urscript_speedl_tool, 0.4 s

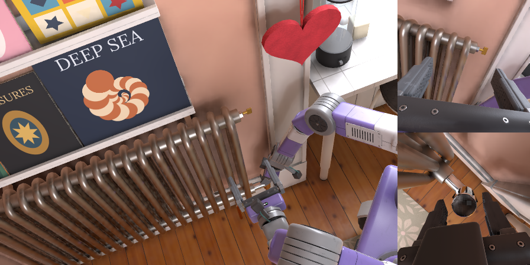R -34 1604 718, -29 95 11, 31 -2 95, 59. L -67 1102 497, -33 8 94, 94 -10 34, 94. Camera 1972, -16 85 50, 98 18 0

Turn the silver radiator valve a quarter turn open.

speedl(in_tool([-0.006, -0.012, -0.122, 0.01, 0.00, 0.00]), a=5) # right
rq_move(88) # right
speedl(in_tool([0.000, 0.000, 0.000, 0.00, 0.00, 0.00]), a=5) # left
rq_move(0) # left
